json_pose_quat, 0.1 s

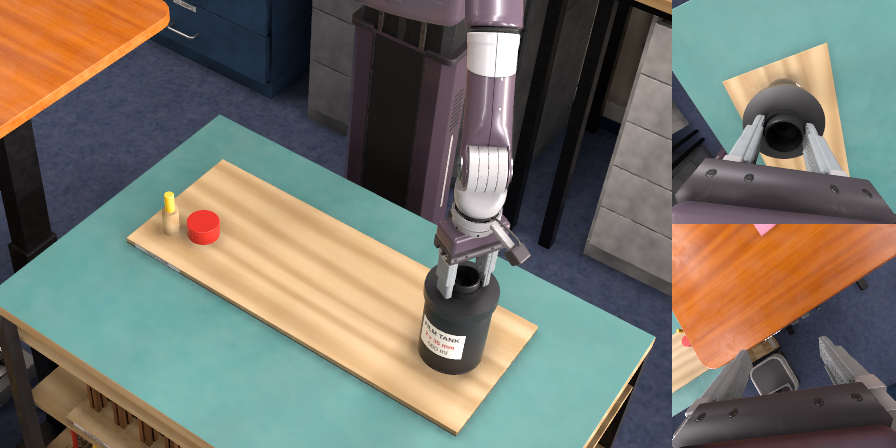R 238 -463 1184, 38 -6 -92, -37 -92 -9, 94. L 473 468 993, 0 0 -100, 87 -49 0, 53. Base. Camera 1538 908 2212, -60 -38 -70, -57 82 5
{"right": {"position": [0.238, -0.463, 1.184], "rotation": [0.009, -0.961, 0.195, -0.197], "gripper": 0.094}, "left": {"position": [0.473, 0.468, 0.993], "rotation": [0.001, -0.864, -0.504, -0.003], "gripper": 0.053}, "base": [0.000, 0.000, 0.000]}

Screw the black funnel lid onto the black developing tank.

{"left": {"position": [0.472, 0.468, 0.992], "rotation": [-0.001, -0.889, -0.458, -0.002], "gripper": 0.044}}
